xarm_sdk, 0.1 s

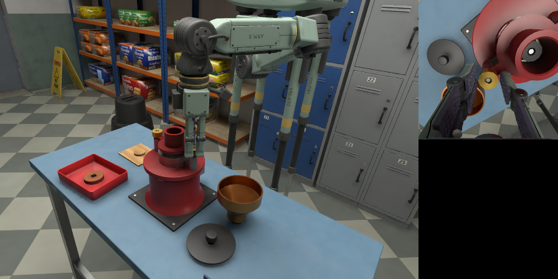R 761 163 199, 0 0 -100, -62 -79 0, 34. Camera 1177 531 512, -70 -54 -47, -63 78 5
arm.set_servo_cartesian([761.2, 162.7, 198.7, -179.8, 0.0, -38.2])
arm.set_gripper_position(240)

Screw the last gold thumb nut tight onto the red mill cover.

arm.set_servo_cartesian([761.3, 162.7, 198.7, -179.8, 0.0, -63.2])
arm.set_gripper_position(0)
